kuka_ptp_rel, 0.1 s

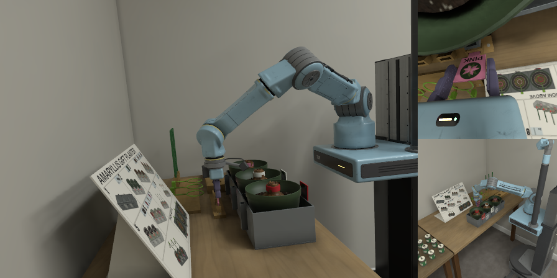R joints -44 69 -47 83 39 64 -37, 629 188 81, 0 0 -100, 0 100 0, 58. Torso joints 580. Base. Camera 684 1058 369, -5 -99 -12, -99 6 -9

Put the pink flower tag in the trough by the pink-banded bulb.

PTP_REL {A1 0.02, A2 -0.14, A3 0.08, A4 0.21, A5 0.28, A6 -0.28, A7 -0.17}
GRIP(45.3)
